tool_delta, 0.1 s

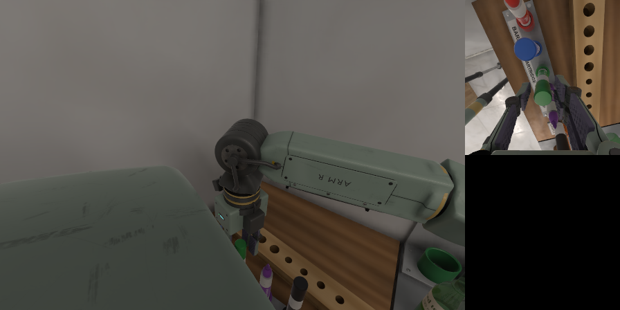R 16 411 296, 0 100 1, 83 0 56, 39. Base. Camera 1363, 0 52 85, 100 0 0

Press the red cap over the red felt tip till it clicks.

R500500493 B500500500
